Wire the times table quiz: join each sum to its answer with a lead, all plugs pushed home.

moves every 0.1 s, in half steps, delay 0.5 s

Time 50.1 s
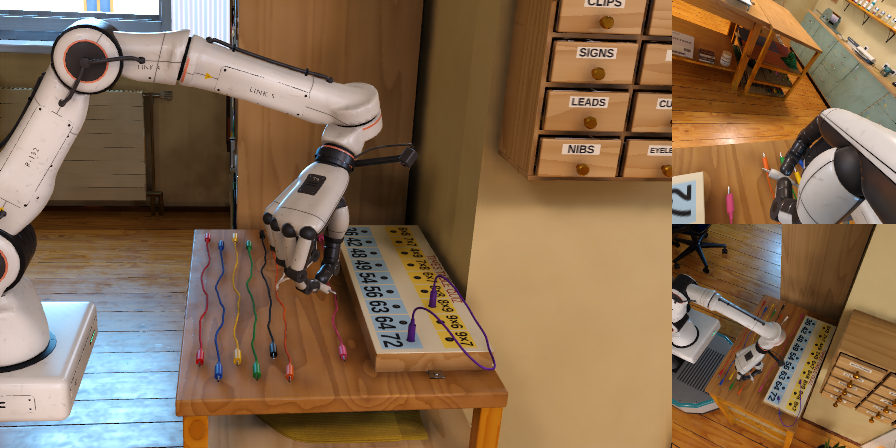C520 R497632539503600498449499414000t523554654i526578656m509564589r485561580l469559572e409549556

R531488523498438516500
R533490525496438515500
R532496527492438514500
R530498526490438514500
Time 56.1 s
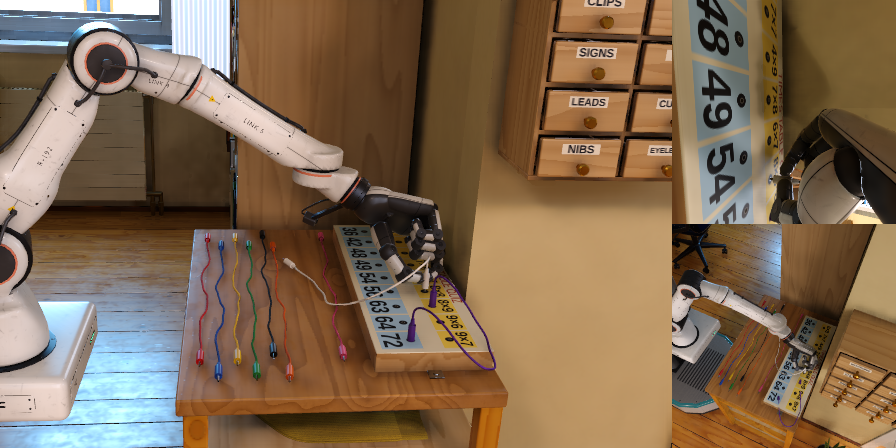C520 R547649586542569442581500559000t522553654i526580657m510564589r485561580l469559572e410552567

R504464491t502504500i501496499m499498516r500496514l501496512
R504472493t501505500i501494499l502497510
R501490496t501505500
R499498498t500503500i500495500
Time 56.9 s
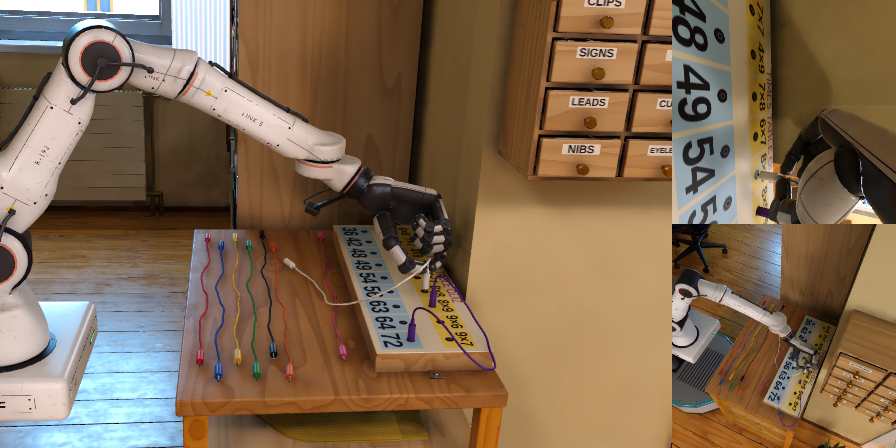C520 R548644584542569441581500559000t524554654i526580657m509561605r485557593l470555584e409551566

R497522497m500500496r500501496l500501497
R498526493m500500496l501501497
R496528491r500500498
R498528493m500500498r500500498
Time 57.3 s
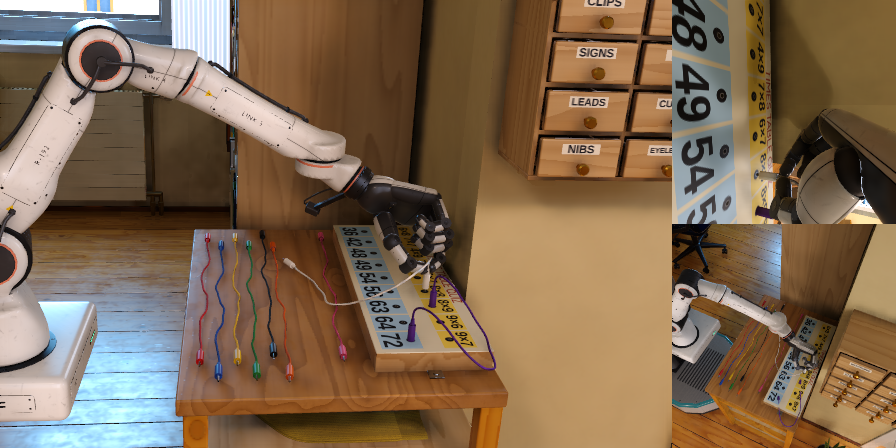C520 R548644584542569441581500559000t524554655i526578657m509561605r485557594l470555584e409551566

hold
R497526495
hold
R498520493
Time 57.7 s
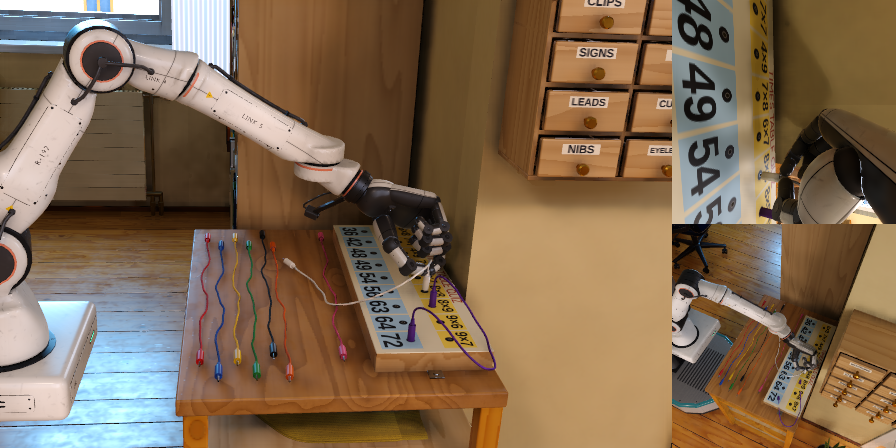C520 R547645584543569442581500559000t521555653i526579657m509562601r486558590l470557581e410551566

R498518493
R499510496499502502500
R502502501
R501502502
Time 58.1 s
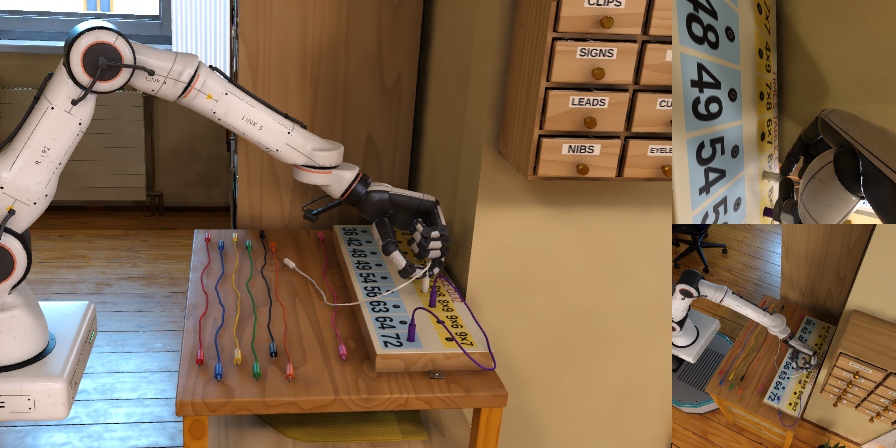C520 R547647584543569442581500559000t520555653i526579657m509562600r486558589l470557580e410551566

hold
hold
R498504499t504504500i501496498
R498502501t503500500i500500498m500500503r500500502l500499502
R498500501t503496501i499505499r500500503
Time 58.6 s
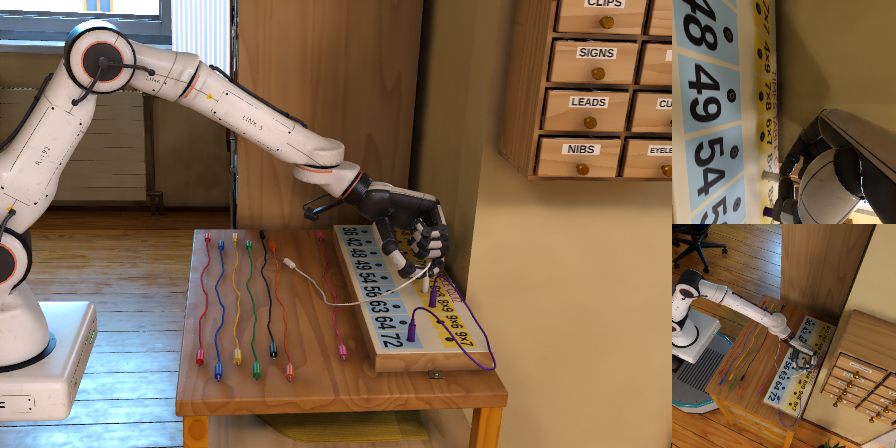C520 R547646584542570442581500558000t521555653i526578657m509562599r486558589l470557580e410551566

R498498501t502494501i499506500m500500503l500499504
R492484508t501494501m500500503r500500503
R483466518t500497500m500500503
R476444529502500501500i500501500
R473428534505500503500r500500501
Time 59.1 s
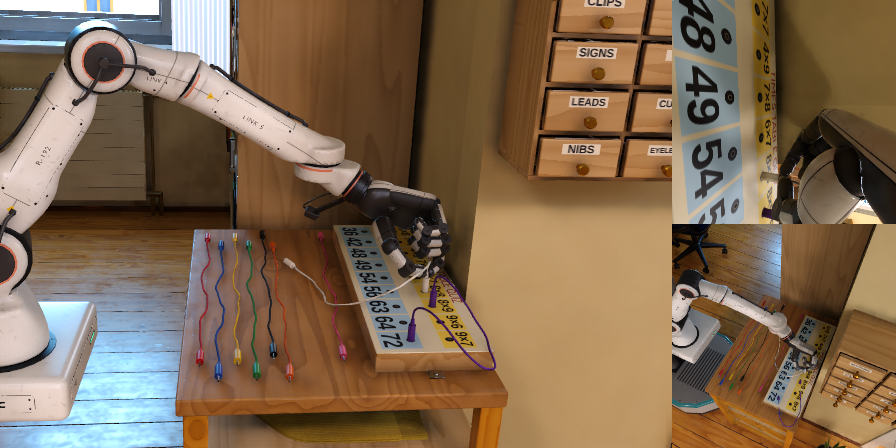C520 R547646585542569441581500558000t522554654i526578657m509561600r486558589l470556581e410551566

R468412535512500509500
R458408535519502513500
R436434539530502520500
R422470540537502526500
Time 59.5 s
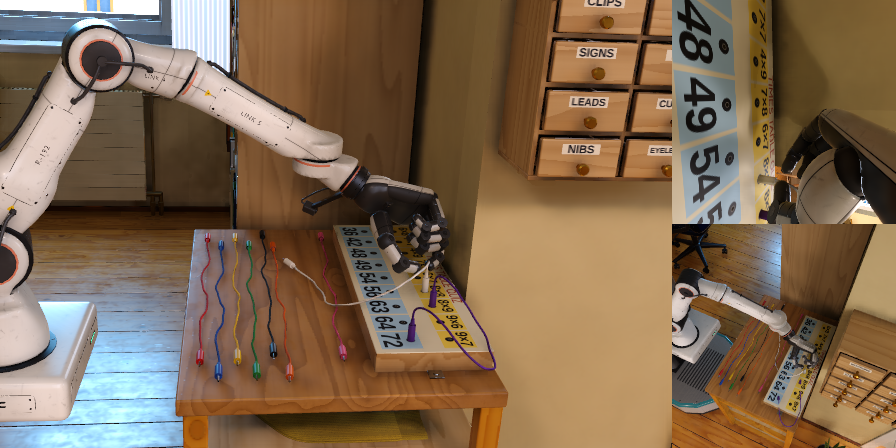C520 R546643587542569441581500558003t524548655i525584657m509561604r486557593l469555584e408550567

R428490531535502526500
R447498519529502522500
R457502516528502520500
R457502516528504520500
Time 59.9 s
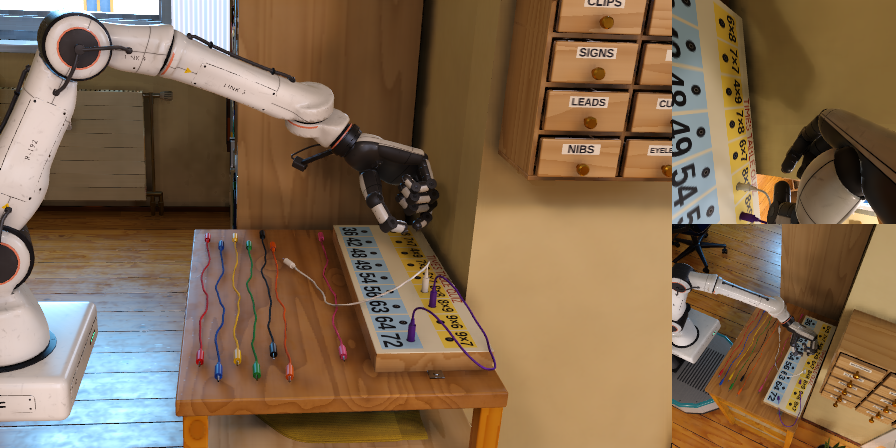C520 R538626595538576447581500558003t524548654i525585657m509561605r486557594l470555585e399546564

R455504515526504519500
R457504516527502517500
R457506516527502517500
R453510515528502520500
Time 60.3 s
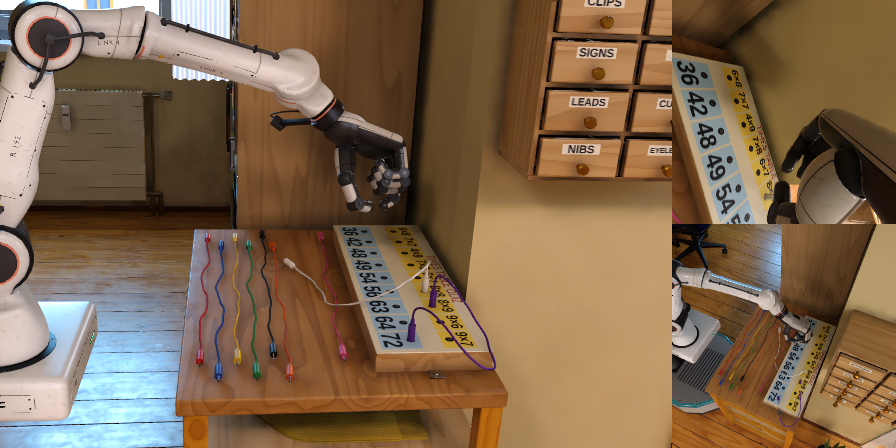C520 R523623603523591466582500557003t524548654i525585657m509561605r486557594l470555585e391542560

R439526521532502521500
R424544530534502521500
R422566531530502520500
R431580528523502516500
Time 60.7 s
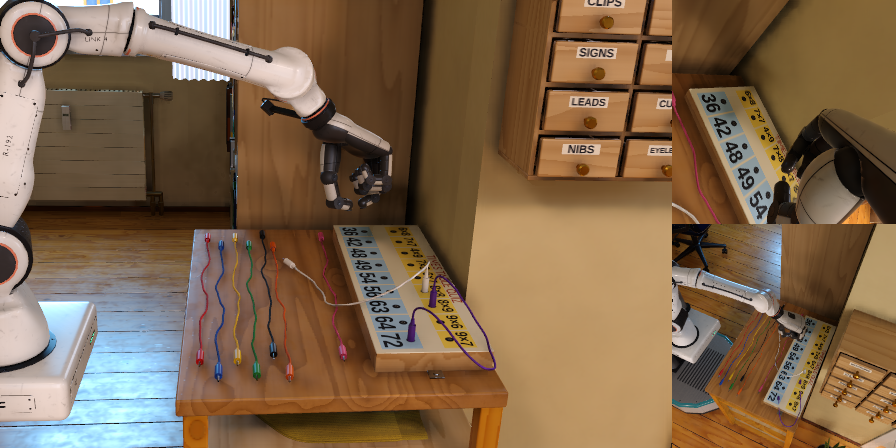C520 R511625609509599487583500556003t524548654i525585657m509561605r486557594l470555585e386541557

R447588521514502510500
R463586515
R477570509
R487552503
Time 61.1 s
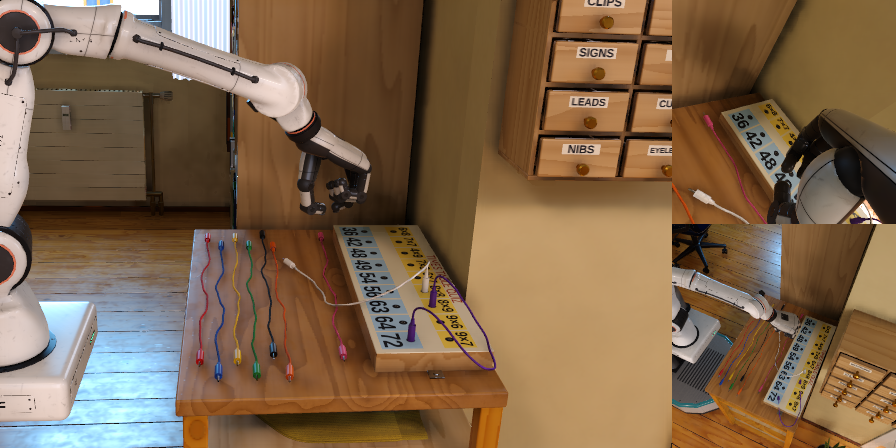C520 R499631615496600506584500555003t524548654i525585657m509561605r486557594l470555585e382540555

R494528498
hold
hold
R498498499
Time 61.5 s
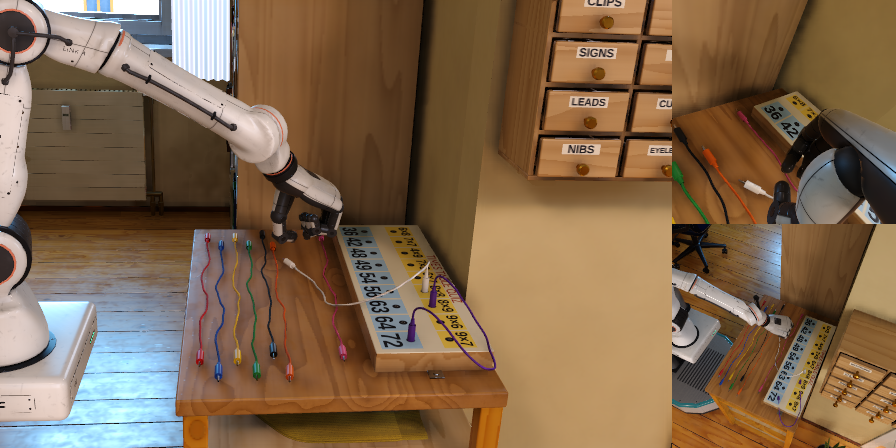C520 R486649620489598516584500554003t524548654i525585657m509561605r486557594l470555585e382540555

hold
R495500505
R493504513500498500500
R494512517
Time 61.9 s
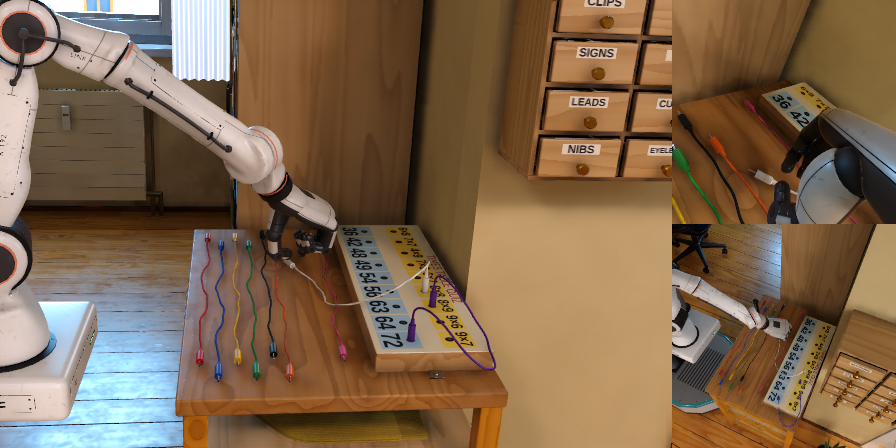C520 R485656621489598517584500554003t524548654i525585657m509561605r486557594l470555585e384541556

R494516515500498500500
R496520509
R497520505
R498518501
R498514499
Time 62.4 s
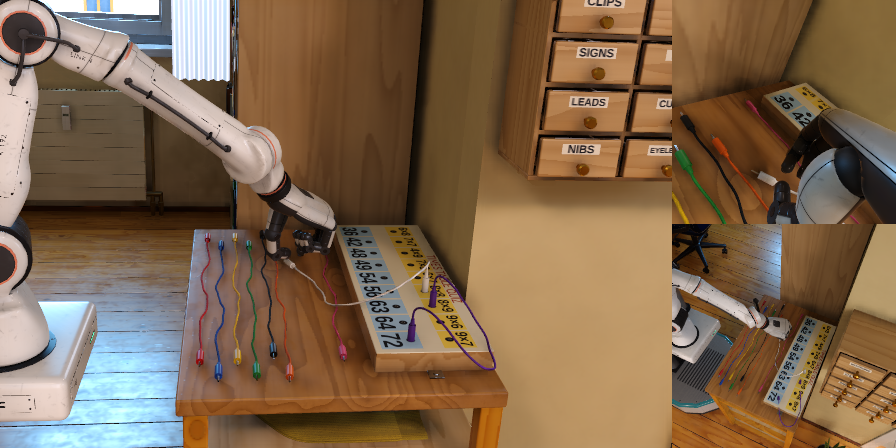C520 R484656622489598517584501554003t524548654i525585657m509561605r486557594l470555585e385541557

R498510499
Rt500503500i500497500
Rt500505500i500495500
hold
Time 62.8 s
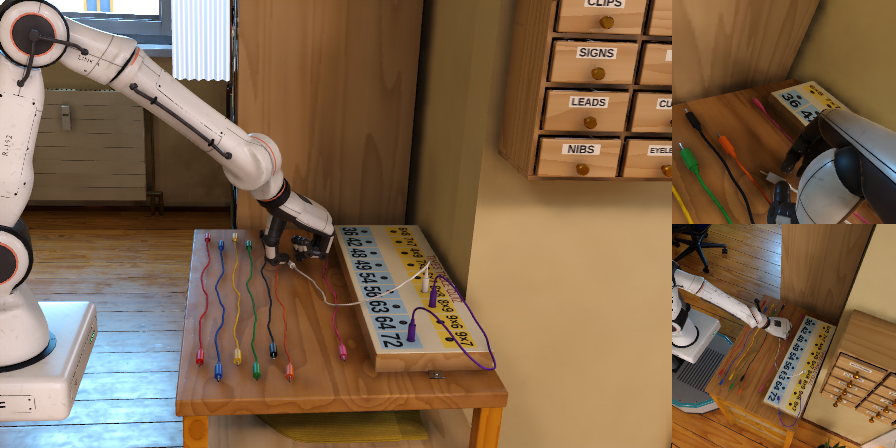C520 R483661625488598516583501555003t524548654i525585657m509561605r486557594l470555585e387541558

Rt500504500i501495500
Rt500500499i500498499
R499500498t501504498i501495497m500500497r500500497l501501497
Rt501508496i501492495m500499495r500500496l501501496
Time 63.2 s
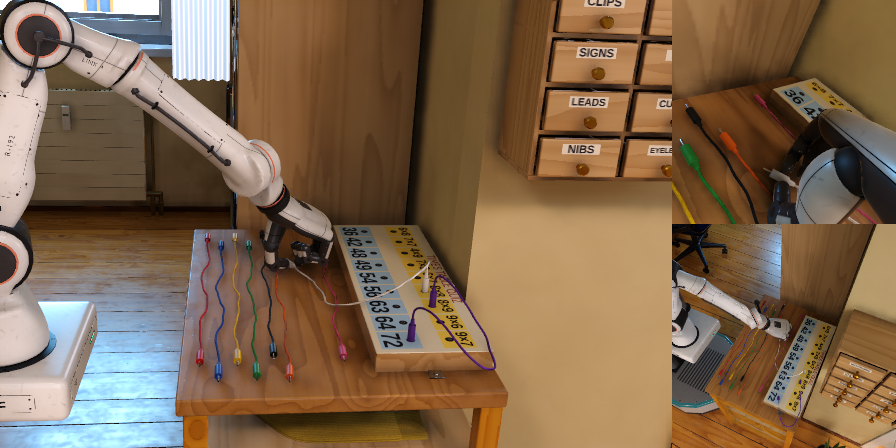C520 R483663625488598516583501555003t524549654i525584657m509561605r486557594l470555585e388542559

Rt502509496i502491495r500500496
Rt502510496i502491496m500500495r500500496l501501496
R500500500t501509496m500500495r500500496
Rr500501496l501501497
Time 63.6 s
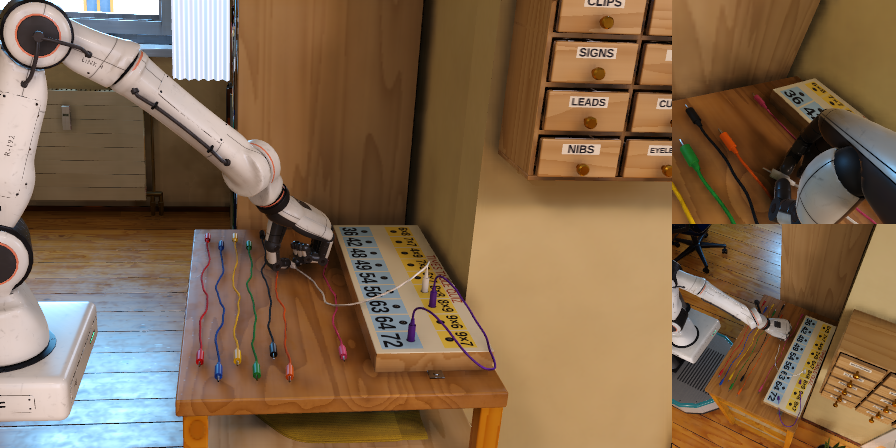C520 R483663625488598516583501555000t524552655i526580657m509561605r486557594l470555585e388542559

Rt501509496m500500496r500501496l500501497
Rm500500496r500501496l500501497
hold
Rm500501496r500501496l500501497
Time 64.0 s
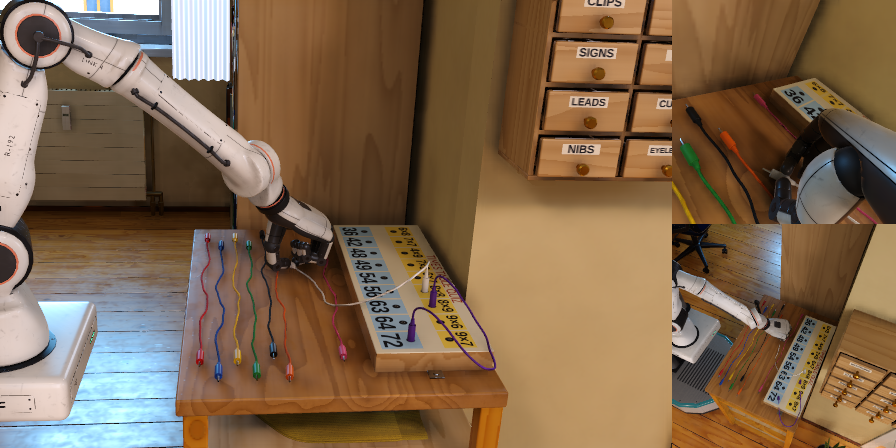C520 R483663625488598516584501555000t525553654i526579656m509561600r486557589l470557580e388542559

hold
hold
R499482498t502512495i502489494m500502499r499502498l500500499
R499460498i502488494m500502499
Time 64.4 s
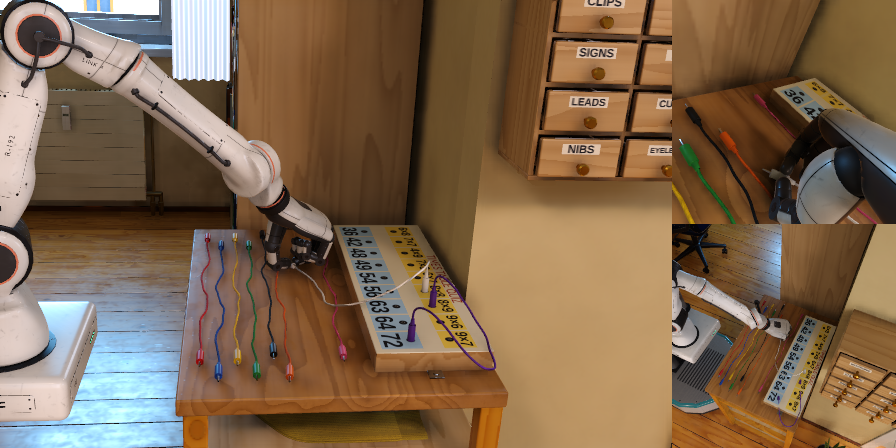C520 R483663625488598516584501555000t524553654i527579656m509561594r486558584l470558576e389542559

R502434494499500498500t502513494r499502499
R505418489497500497500i501487494
R508406486493500496500
R511398482487502493500
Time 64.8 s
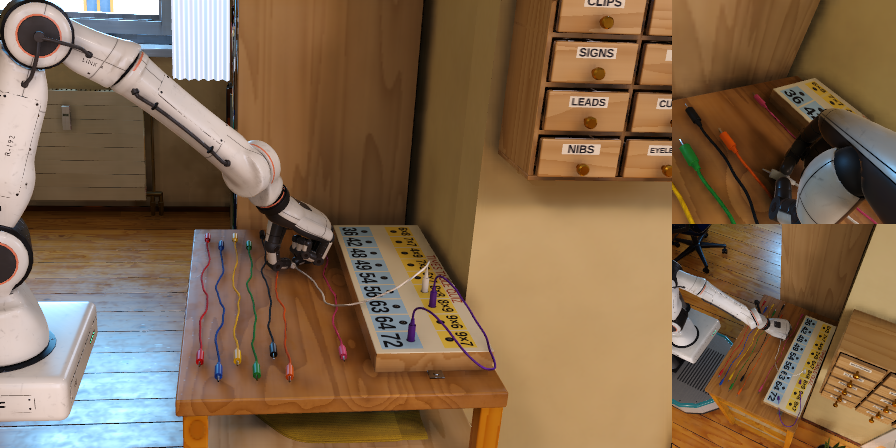C520 R483663625488598516584501555000t524553654i527579656m509562590r486559581l469559573e389542559

R511400480484502492500
R515402473482502491500
R526418457478502488500
R538438442475502485500
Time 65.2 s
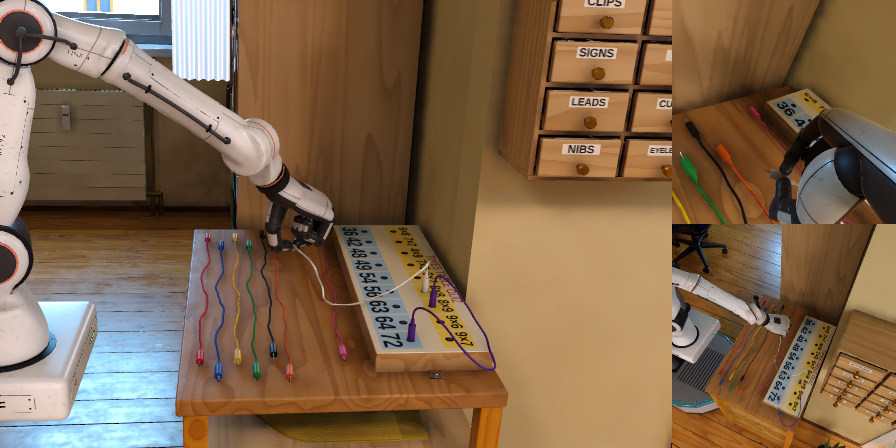C520 R484651624490598516584500555000t524554654i527578656m509564589r486561579l469559572e382540556

R547462430469504484500
R549484424467504483500
R551498424466504481500
R551502424464506480500
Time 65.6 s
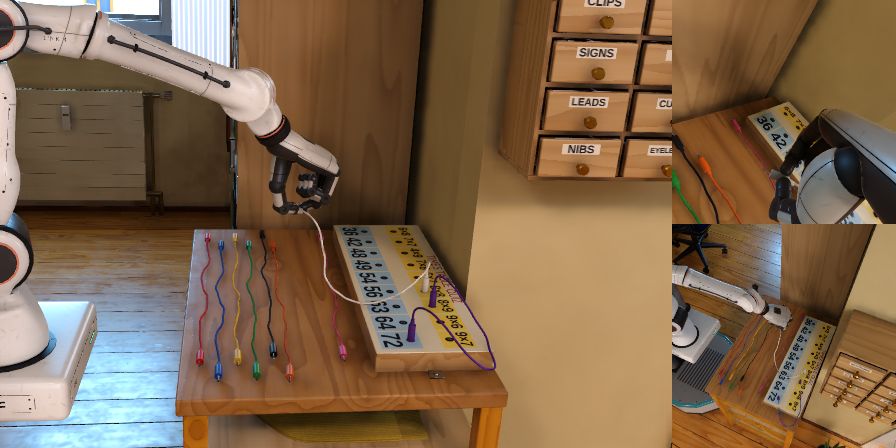C520 R487630619497600506585500553000t524554654i526578657m509564589r485561579l469559572e373539553

R553502423464506480500
R551502422464504480500
R552504420466502481500
R554502421470502482500
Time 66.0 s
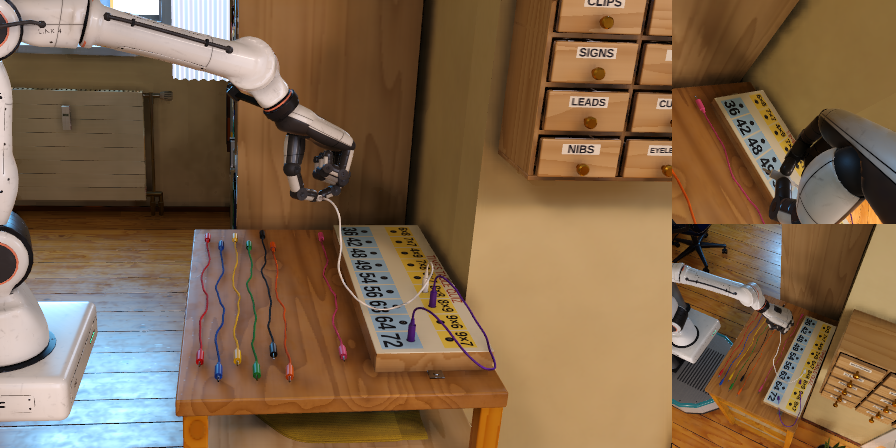C520 R498621604509599485586500551000t524554654i526578657m509564589r485561579l469559572e373539552

R554502419473504485500
R555504417474504487500
R555504415478502488500
R555504417484500490500
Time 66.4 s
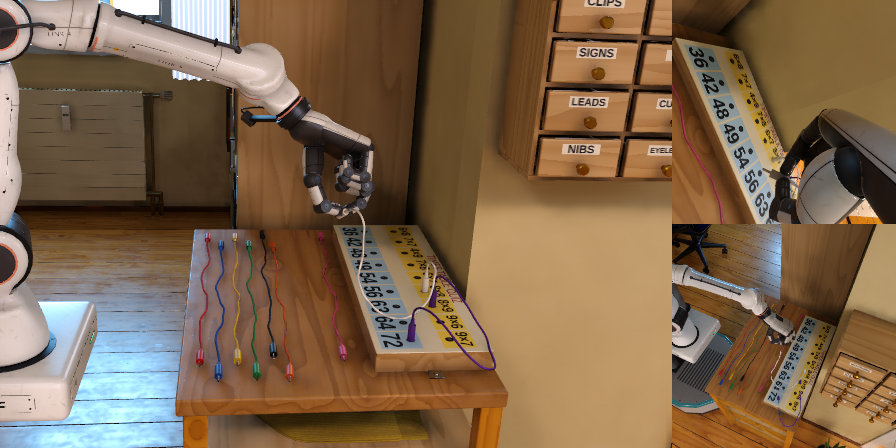C520 R510621586521590461588500548000t524554654i526578657m509564589r485561579l469559572e376539554

R555516417487500493500
R552532420489500495500
R539560444493500496500
R526582465
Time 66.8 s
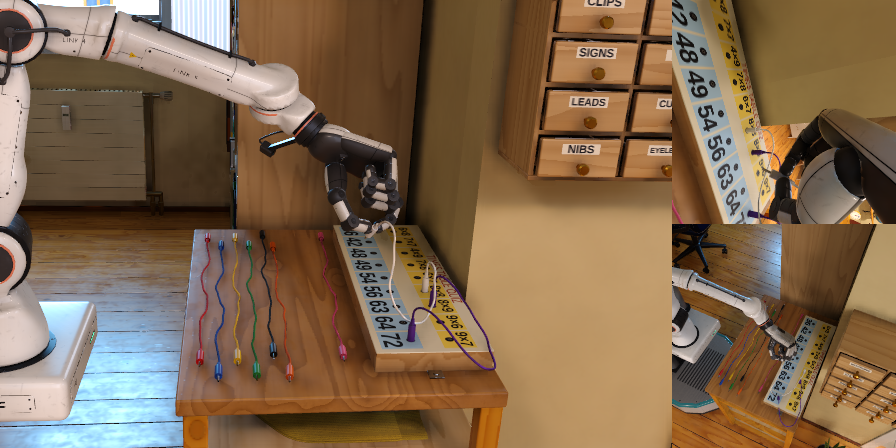C520 R522621568528578444589500545000t524554654i526578657m509564589r485561579l469559572e382540555

R515590481
R507580489
R501564496
R498546499
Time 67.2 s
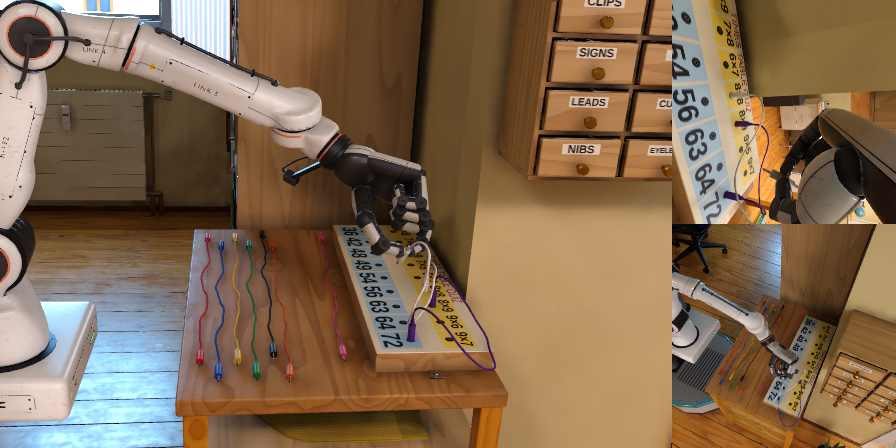C520 R535624551531571437589500545000t524554654i526578657m509564589r485561579l469559572e391542554

R498520499
R498506499
hold
hold
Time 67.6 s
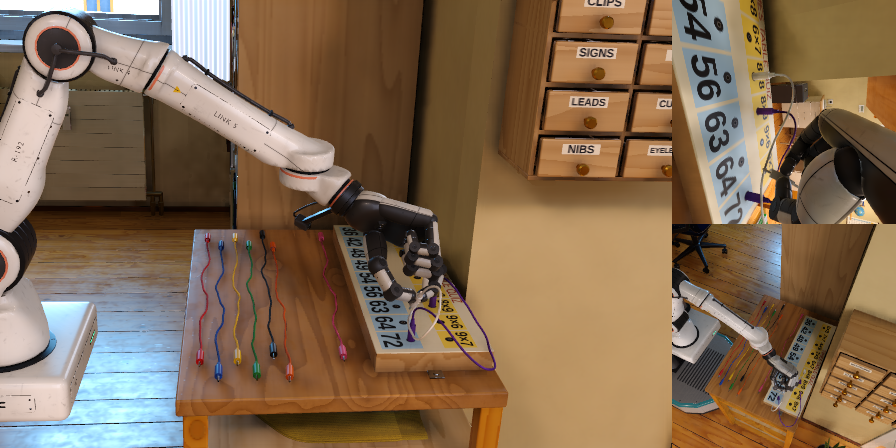C520 R539642546532570436589500545000t524554654i526578657m509564589r485561579l469559572e400545555

R498498501
R499496504
R496496507
R494498509
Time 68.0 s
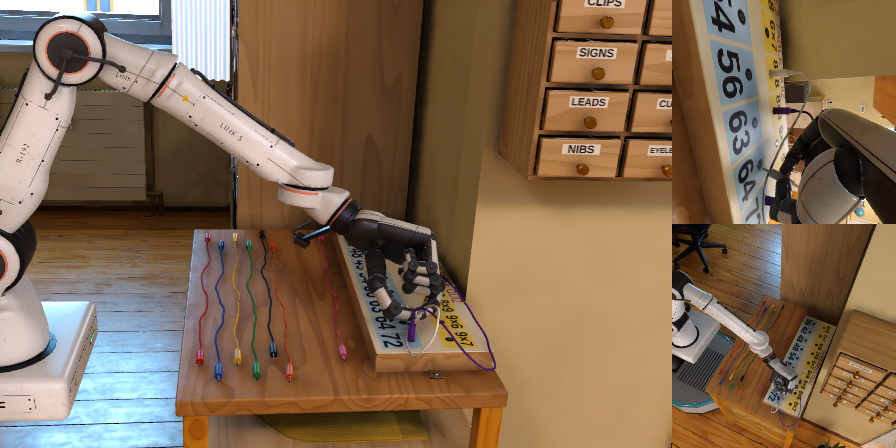C520 R539648546532570436589500545000t524554654i526578657m509564589r485561579l469559572e403546555

R492500506
R493502504
R493506504
R493508504
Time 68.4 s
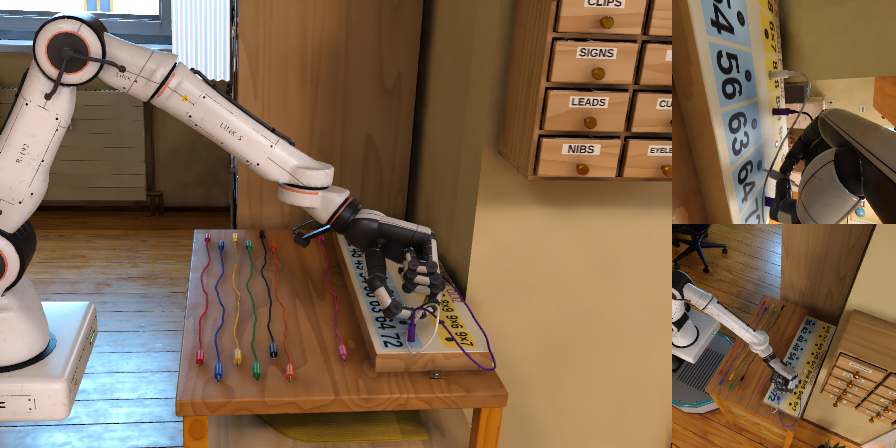C520 R539648546532570436589500545000t524554654i526578657m509564589r485561579l469559572e403546555

R492506506
R492498508
R488496513
R487496517
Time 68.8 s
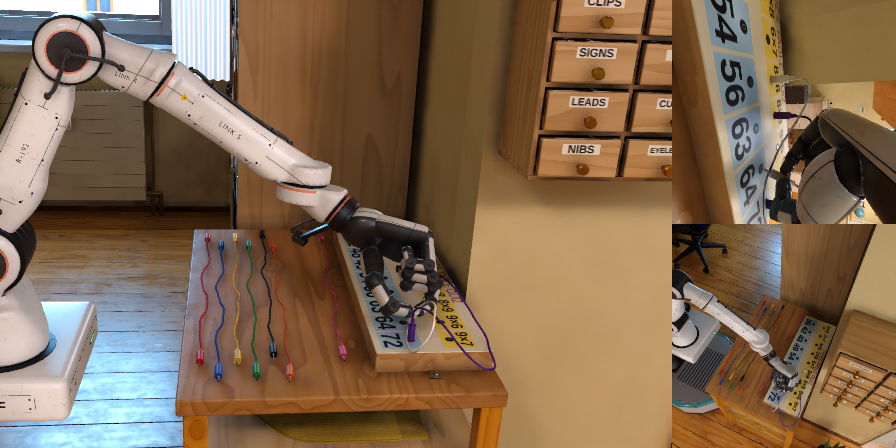C520 R538648548533570436589500545000t524554654i526579657m509564589r485561579l469559572e402546556

R485500519
R485504517
R492506508
R496506499
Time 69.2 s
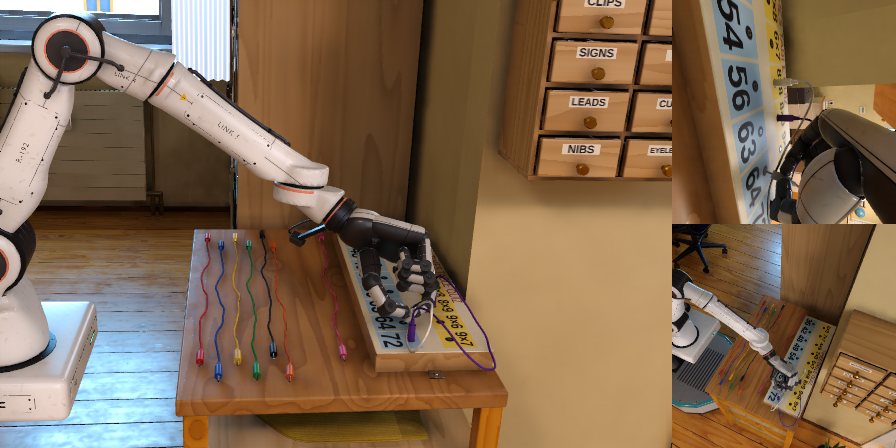C520 R537648549532570436589500545000t524554654i526579657m509564589r485561579l469559572e402546556

R497508497
R498508499
hold
Rt504513494i503487492
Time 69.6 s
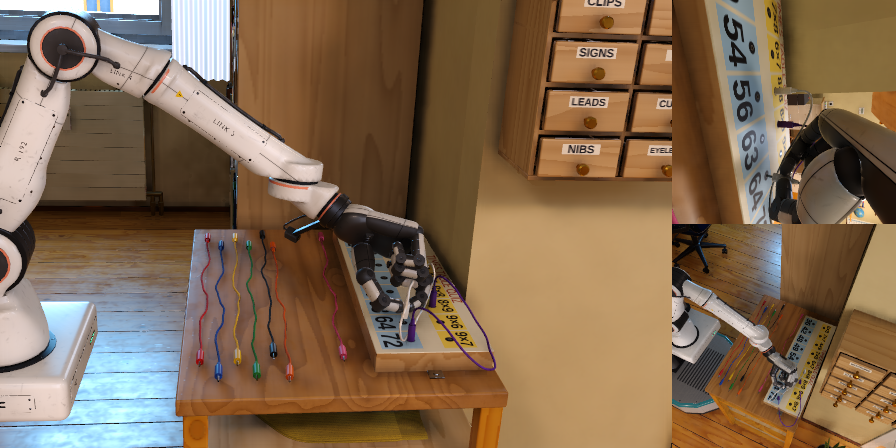C520 R535648553533570436589500545000t523553654i526579658m509564589r485561579l469559572e400545557

hold
hold
R498506499t502507497i501493496
R498510499t499500500i499500500
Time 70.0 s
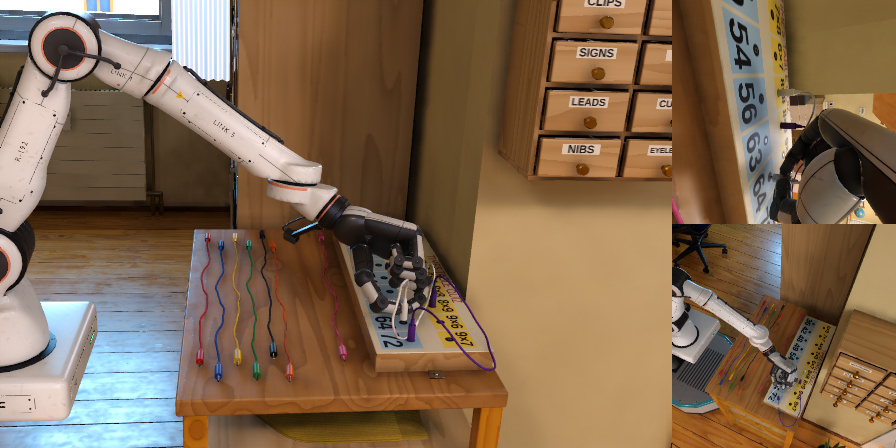C520 R535649553533570436589500545000t524553654i526579658m509564589r485561579l469559572e401545557

Rt499499500i499501500
R499504498t500498500i500502500
R501496498t500497500i499503500
Rt500497500i499503500
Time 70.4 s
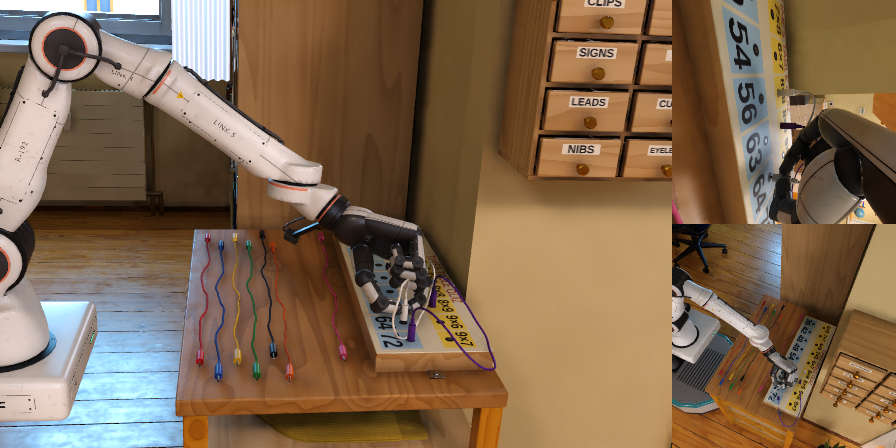C520 R535649553533570436589500545000t524553654i527579658m509564589r485561579l469559572e401545557

R498494499t500497500i499503500
R499490498t501499500i500503500m500499504r500499502l500499502
R502474494t501500500i500501499m500498509r501495505l500499504
R504462493t501504500i501496499m499498516r500497514l501497512
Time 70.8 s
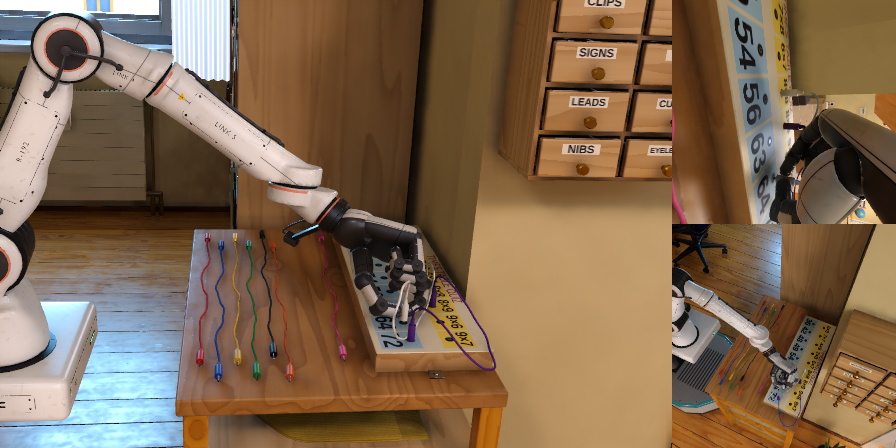C520 R535650553532570436589500545000t523552655i526580657m509564589r485561579l469559572e401546557

R502470494t501506500i501494499r500498512l502497510
R499486496t500505500
R499498498t500504500i500495500
Rt499503500i500495500
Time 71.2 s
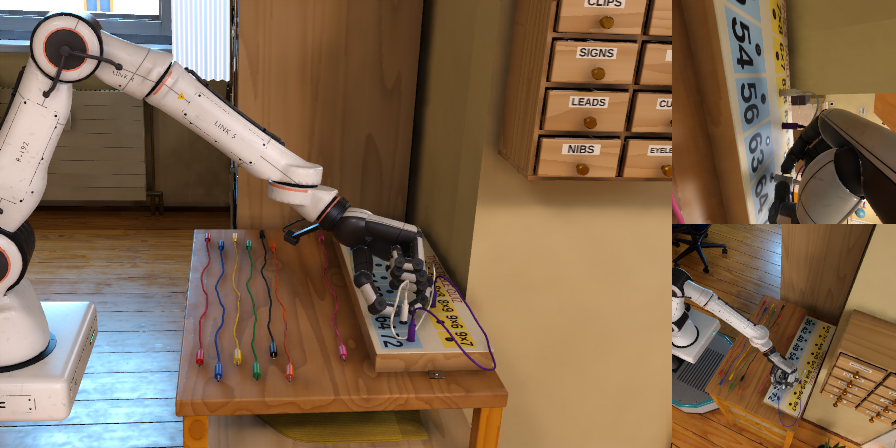C520 R535649553532570436589500545003t523549654i525584658m509564590r486561580l469559573e401546557

R498502499t500499500i500499500
R498504499t501505497i501494497m500500498r500501499l500500499
R498514499t502511495i502489494m500500495r500500496l501500496
R497520497t503515493i503486492
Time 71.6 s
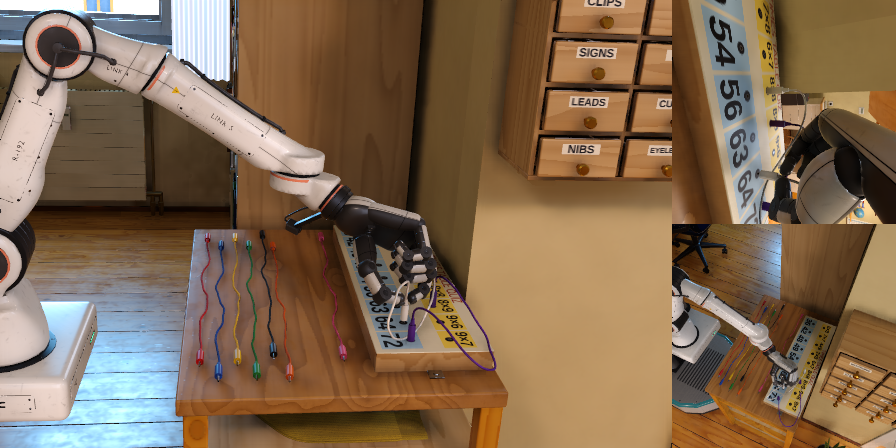C520 R535644552532570436589500545000t525554655i526579657m509561605r486557593l470555584e399545556

R495524495t503515493m500500495r500500496l501501496
R494526492m500500495r500500496l501501496
R495526495r500501496
R497520497m500500496r500501496l500501497
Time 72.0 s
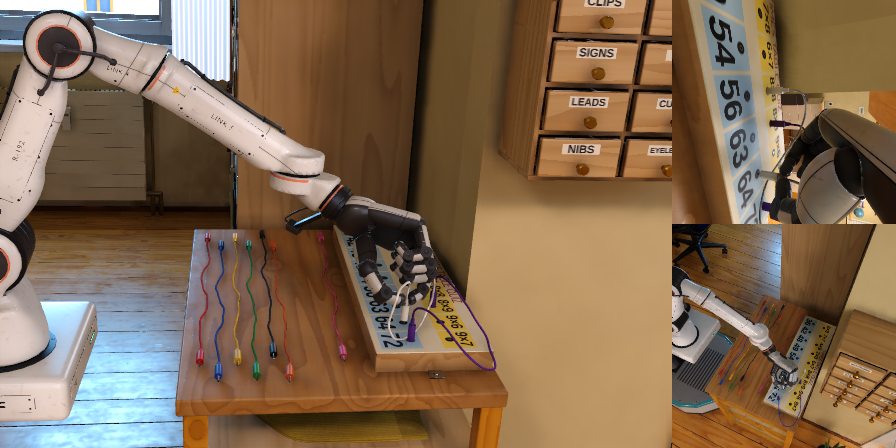C520 R535644552532570436589500545000t524554655i526578657m509561605r486557593l470555584e399545556

R495522497m500500496r500501496l500501497
R493522496
R493522494m500500496r500501496l500501497
R493520494
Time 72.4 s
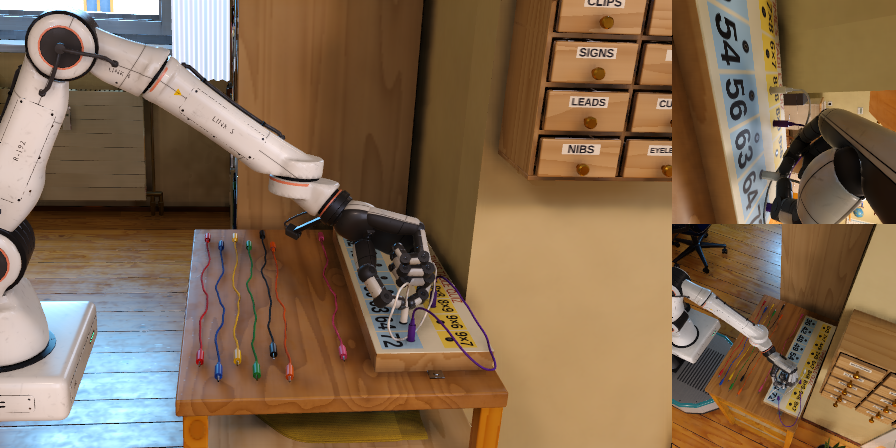C520 R535647552533570436589499545000t523554655i528578657m509562598r486557588l470556579e400545556

R497512497m500501497r499502498l500501498
R499504502
R499502502t504514493m500502498r499502499l500501499
hold
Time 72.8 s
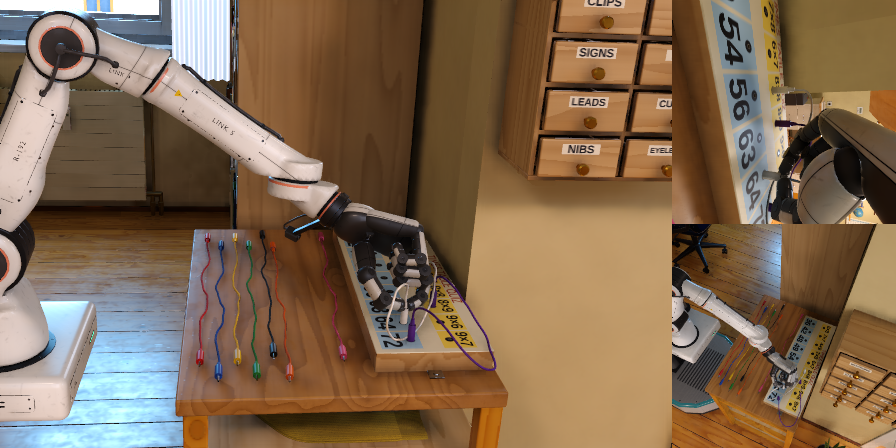C520 R535647552533570436589499545000t522555655i528579657m509562593r486558583l470557575e400545556

hold
R498504499500500500500r500501499
R499504498t503510495i500490494m500499504r500500502l501499502
R499504498502500501500t502501498i499499497m500497510r500497509l501499505
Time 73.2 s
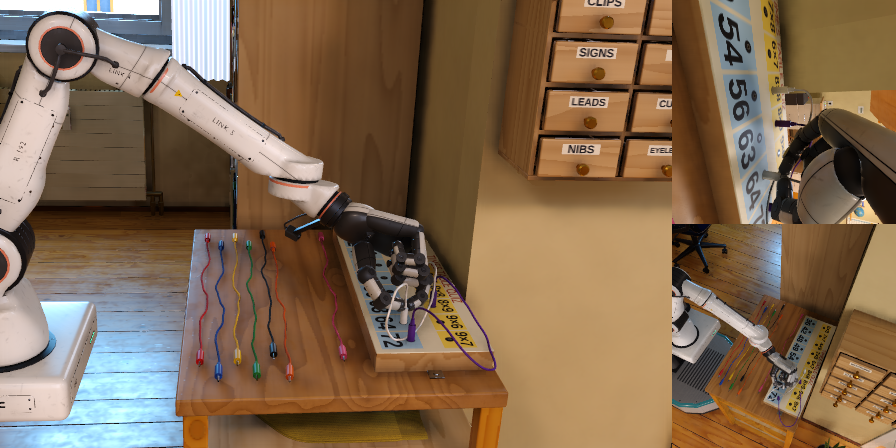C520 R535647552533570436589499545000t522554655i528579657m509562590r486559581l469558573e400545556

R498500499t502495499i498505499m500500511r500498507l502496509
R493488511t502494500i498507500m500500513r500498510l501497509
R488470522i498507501r500499507
R484446529502506501500i499503501m500499505r500498504
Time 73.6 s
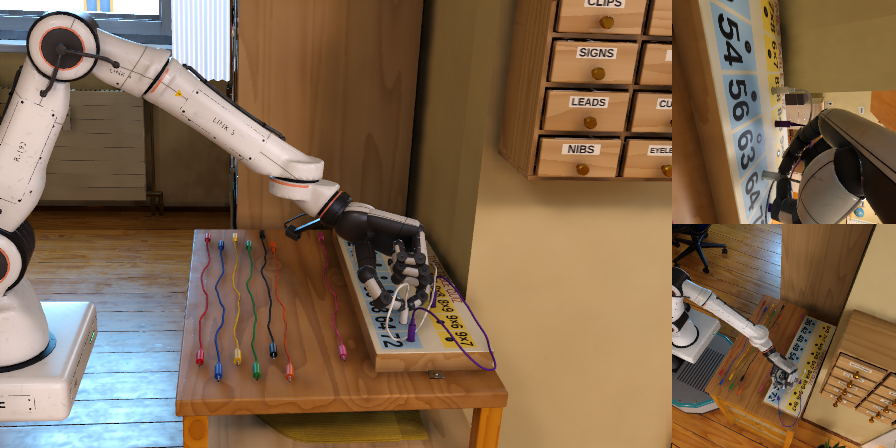C520 R535647552533570436589499545000t522554655i528578657m509564589r486561580l469559572e400545557

R483430533508516502500i500499500m500500501r500500502l500500502
R489426528517532506500t500501500
R493432519527546509500t500501500
R492448506533554509500
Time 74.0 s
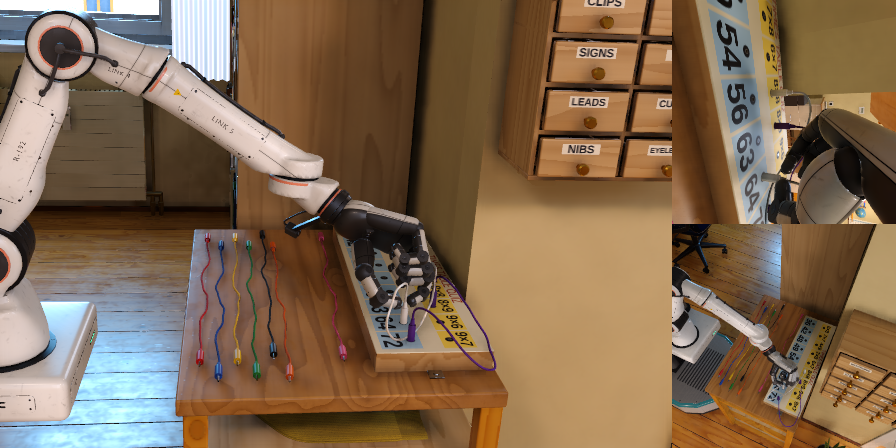C520 R535645554533570437589499545002t524550654i525584656m509562603r486558590l470555582e399545557

R488462491533556507500
R486482476532556502500
R485496469533558498500
R486508467533556494500
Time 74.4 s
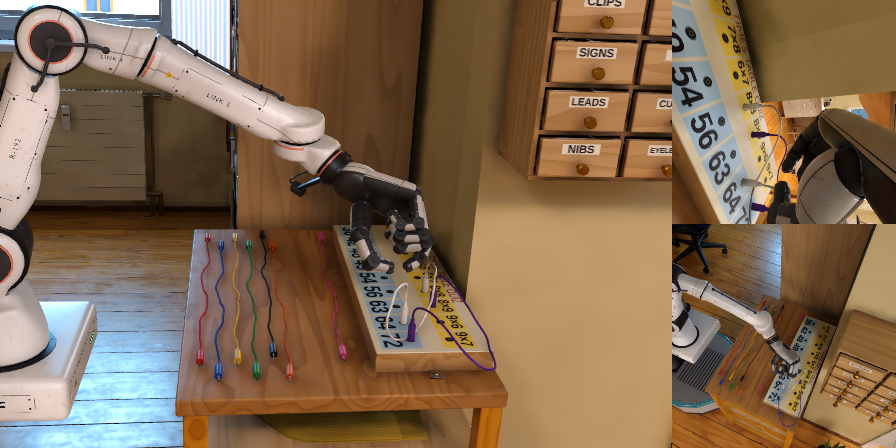C520 R531630560517578440597498524003t524549655i525585657m509562605r486557594l470555585e396544558

R486510467529556491500
R485510469528556489500
R485512469529558485500
R483512471525554482500
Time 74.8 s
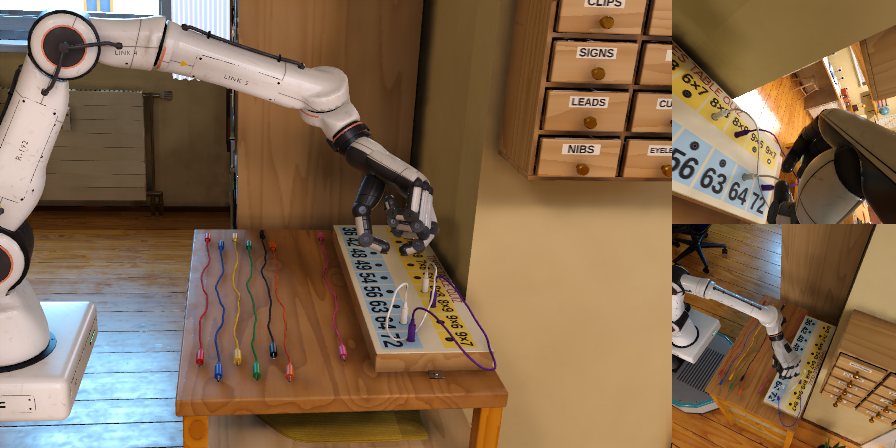C520 R528626558496590458599499487003t524549655i525585657m509562605r486557594l470555585e399545559

R481514470522556479500
R478514472519556476500
R475520471517556473500
R472522466515556473500
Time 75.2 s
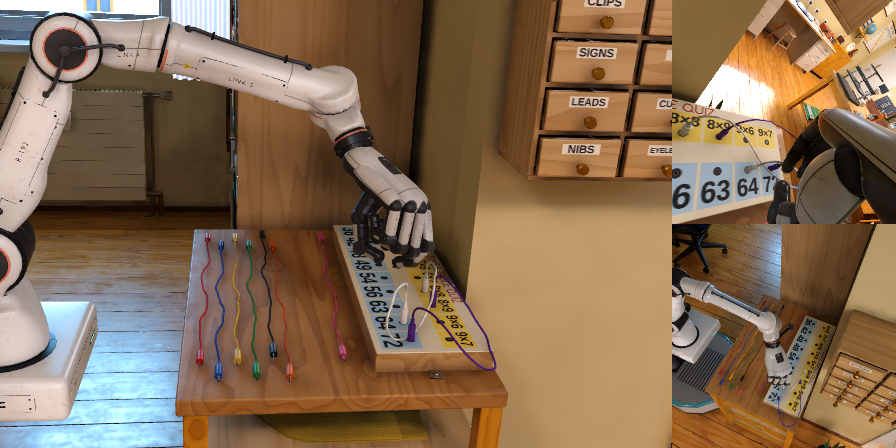C520 R525629553490598484585500447003t524549655i525585657m509562605r486557594l470555585e401546557

R470526463511554474500
R465536458507546475500
R463548453506538479500
R469552459503524488500
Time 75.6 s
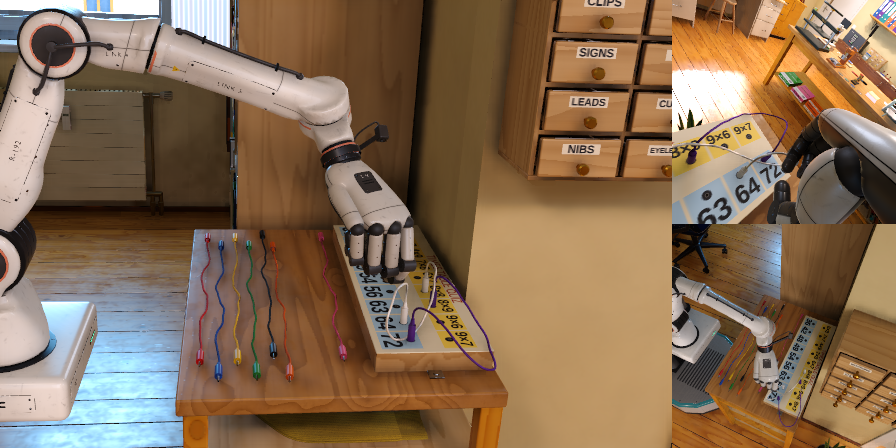C520 R522633548506600503554500416003t524549655i525585657m509562605r486557594l470555585e398544555

R480546472
R491526485
R495508495
hold
